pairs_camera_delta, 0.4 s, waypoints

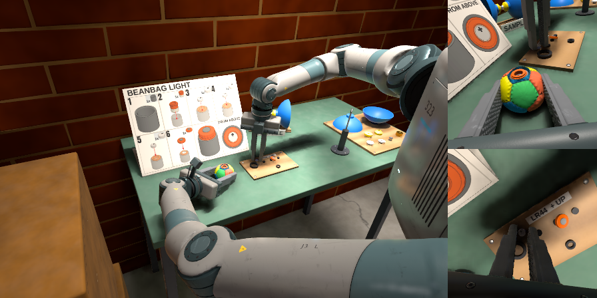R 123 29 1038, -2 84 55, 96 17 -23, 17. L 5 81 967, 55 -15 82, 81 33 -48, 56. Base. Camera 616, 2 -84 -55

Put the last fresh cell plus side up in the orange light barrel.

R: position x=+0 y=+4 z=+2 rotation rx=+0.0 ry=+0.0 rz=+0.1 | L: position x=+0 y=+0 z=+0 grip=-2 | base forward=+0 left=+0 turn_left=+0.0
